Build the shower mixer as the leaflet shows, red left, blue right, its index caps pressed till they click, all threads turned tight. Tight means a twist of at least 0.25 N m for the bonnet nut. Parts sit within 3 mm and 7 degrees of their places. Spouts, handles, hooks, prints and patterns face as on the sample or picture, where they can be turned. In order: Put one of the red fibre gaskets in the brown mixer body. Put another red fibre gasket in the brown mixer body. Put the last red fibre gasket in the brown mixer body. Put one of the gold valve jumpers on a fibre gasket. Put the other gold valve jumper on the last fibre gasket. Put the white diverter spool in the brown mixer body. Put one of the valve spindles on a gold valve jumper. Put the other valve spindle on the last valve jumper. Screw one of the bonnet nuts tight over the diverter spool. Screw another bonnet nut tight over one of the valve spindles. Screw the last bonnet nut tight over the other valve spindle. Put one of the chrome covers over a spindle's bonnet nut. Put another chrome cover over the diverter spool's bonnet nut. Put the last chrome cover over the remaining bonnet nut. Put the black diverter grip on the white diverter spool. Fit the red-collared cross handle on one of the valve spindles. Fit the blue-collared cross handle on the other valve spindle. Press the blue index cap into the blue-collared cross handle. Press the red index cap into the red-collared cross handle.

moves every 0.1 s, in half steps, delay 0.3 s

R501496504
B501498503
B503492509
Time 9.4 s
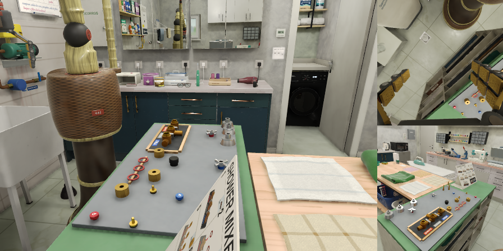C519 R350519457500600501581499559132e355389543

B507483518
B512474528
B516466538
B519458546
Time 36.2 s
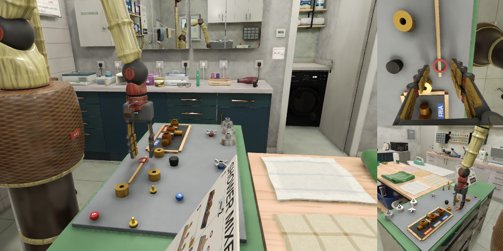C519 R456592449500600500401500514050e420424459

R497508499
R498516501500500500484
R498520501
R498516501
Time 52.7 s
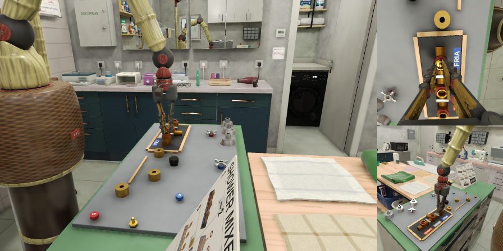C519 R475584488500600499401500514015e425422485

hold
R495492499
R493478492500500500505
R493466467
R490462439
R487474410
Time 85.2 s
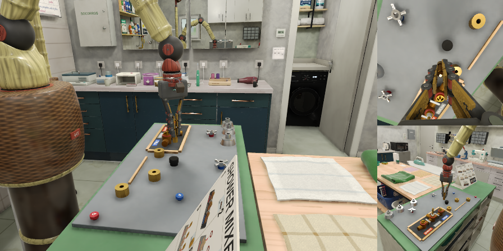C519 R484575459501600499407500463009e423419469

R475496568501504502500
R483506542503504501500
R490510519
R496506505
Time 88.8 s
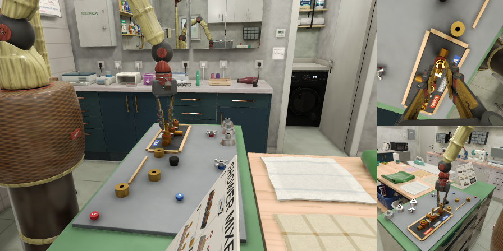C519 R475577486500600500405500470023e420417484

R550492395500490500500
R553506393500490500500
R552510394498488501500
R549510393498488501500
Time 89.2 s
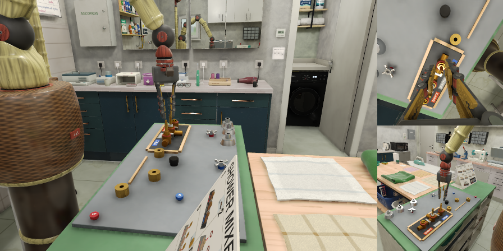C519 R479565477500600500406500467023e416411479

R547510394499488498500
R547510394499490498500
R547510394497490499500
R552512394497488499500
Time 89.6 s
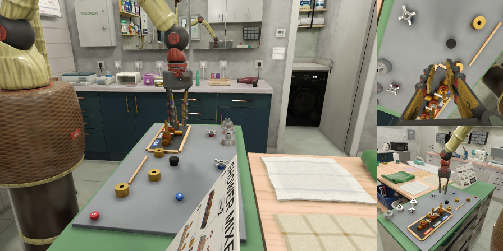C519 R490567455499600500409499459027e422418467

R553512396499488498500
R550512395499490498500
R548510396498490497500
R549510398498488497500
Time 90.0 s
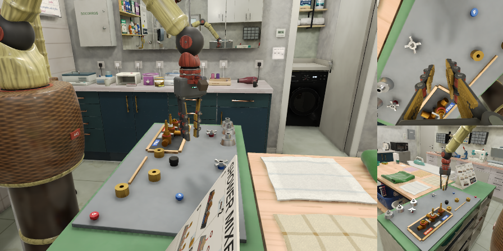C519 R501570434499600500412499452027e428427455

R547512401497490499500
R545512407497490499500
R539516420499492498500
R530516436499492498500
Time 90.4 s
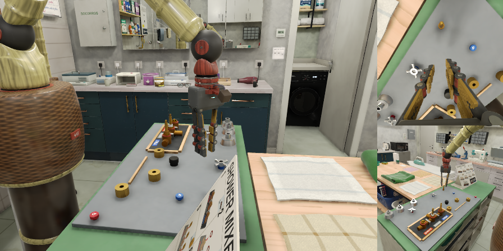C519 R512573412500600501416500445027e434439444

R517514462
R508510482
R502504496
hold
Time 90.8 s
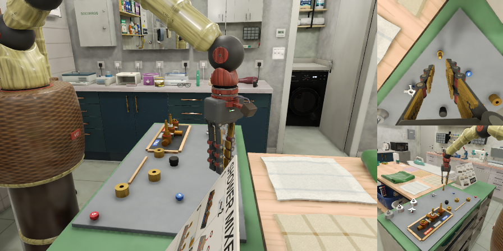C519 R520577395499600501420500440027e438454435

hold
hold
hold
hold
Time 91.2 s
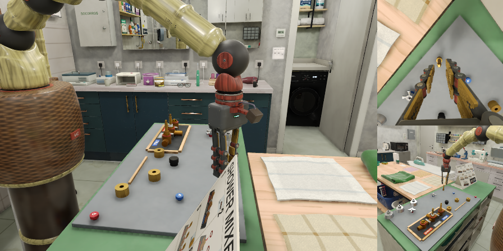C519 R522579392500600500420500440027e439457433

R499496505
hold
R497496506
hold
hold
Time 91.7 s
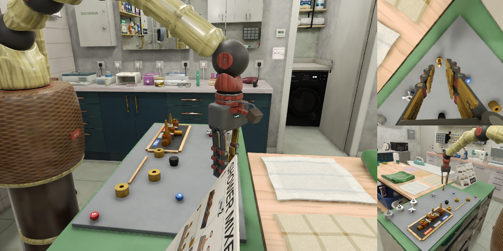C519 R522579392500600500420500440027e439458433

hold
R499502503
R499512503
R499528503
R499538503
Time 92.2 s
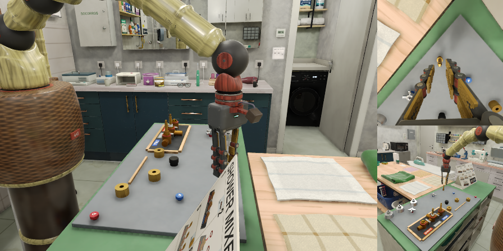C519 R522579392500600500420500440027e439457434

R499542503
R499538503499500498480
R497526502
R497514502
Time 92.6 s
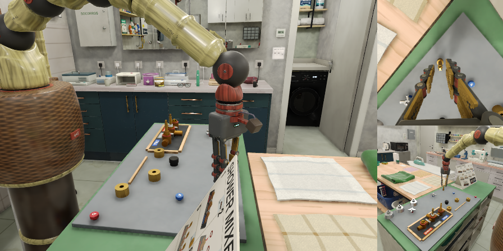C519 R522586392500600500420500440027e440462433

hold
hold
hold
Re512518497
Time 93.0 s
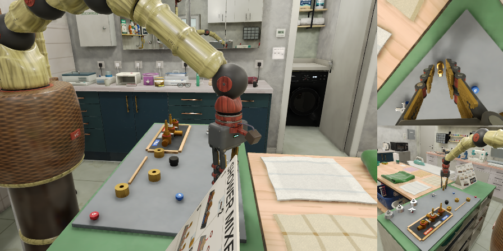C519 R522592392500600500420500440027e441466433

hold
hold
hold
R498496504500500500497
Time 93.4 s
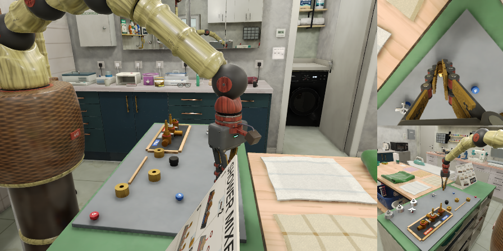C519 R522592392500600500420500440010e441466433

R498496504500500500497
R498490504
R496476505
R493458520500502500500
R486442543500508500500
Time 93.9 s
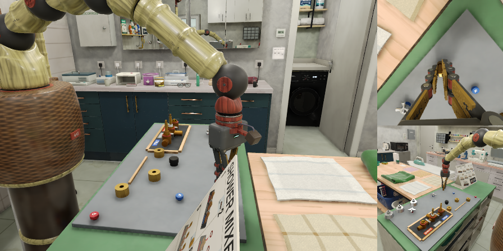C519 R522592392500600500420500440009e441466433

R475442572500512500500
R469452594500516500500
R465466608500520500500
R466476612501522502500
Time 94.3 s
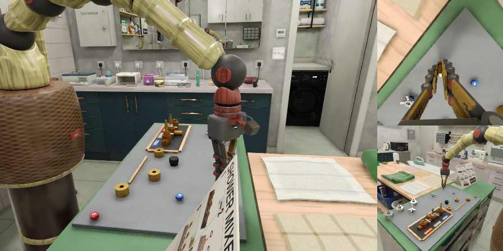C519 R521585396500600500419500442009e440458435

R466482612501520502500
R465482611501520502500
R465482611501520502500
R463480612502520499500
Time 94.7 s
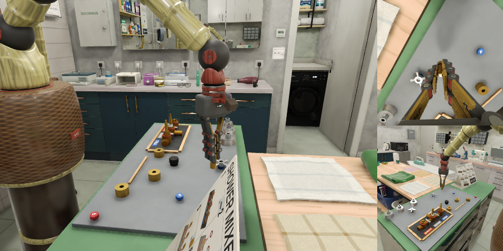C519 R515578417501600499412500453009e436442446

R463482612502520499500
R465480611503520501500
R465482611501520502500
R465482608501522502500
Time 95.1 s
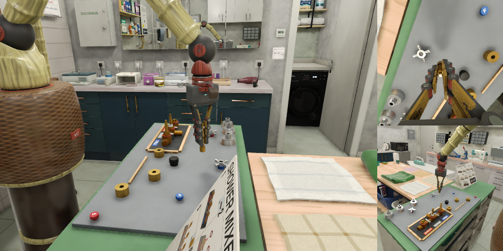C519 R508575440500600499406500466009e433432459

R464484609503522501500
R464482609503520501500
R464482609503520501500
R465482608503520501500
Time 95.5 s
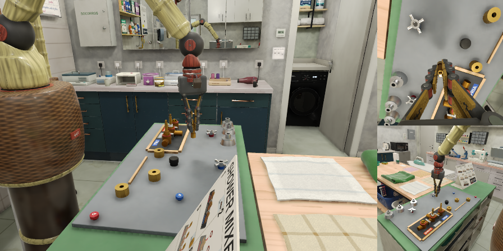C519 R501572462500600499402500480009e429424471

R465482608503520501500
R465480608502520499500
R465482608500520500500
R465482608503520501500
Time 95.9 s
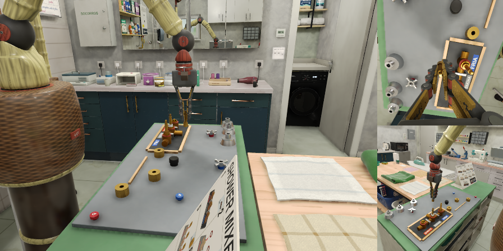C519 R494569485500600499400500495009e425419483

R466488605503520501500
R467496598503520501500
R472514583503516501500
R478530561503512501500
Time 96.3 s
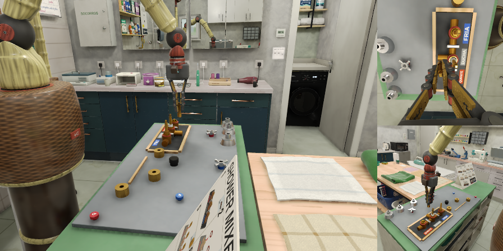C519 R487566508500600499400500510009e420416496

R486536536
R495528515
R497516502502502499500
Re521506509
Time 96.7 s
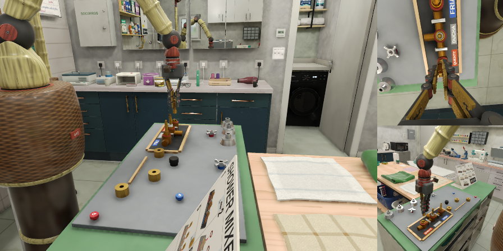C519 R481569526500600499402500522009e418417505

R496498498500500500500
hold
hold
R496504498
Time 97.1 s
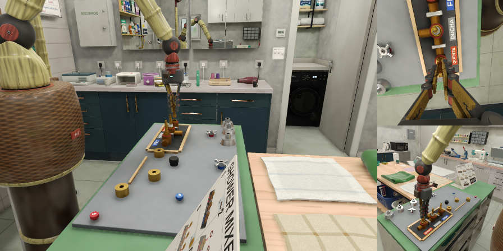C519 R481574528500600500403500523009e420419507

R494512494500498500500
R494518494
R498520497
R499518498
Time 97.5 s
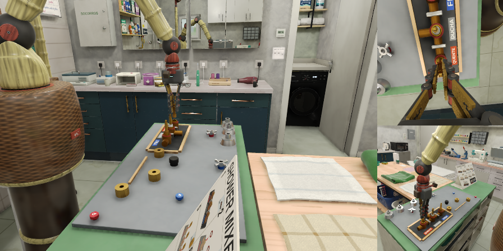C519 R481574528500600500403500523009e421420507

R499514498
hold
R496500498
hold
